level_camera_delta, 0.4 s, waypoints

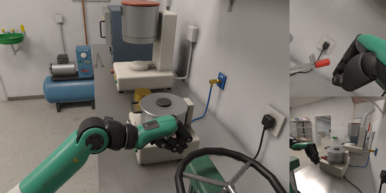R 123 426 476, 62 77 15, 75 -64 17, 0, tips 21 49 153, 25 65 155, 9 54 87. Camera 616, 2 48 88, 100 -3 0

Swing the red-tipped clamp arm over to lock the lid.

R507503503500500499500t500502499i500499500m500500502
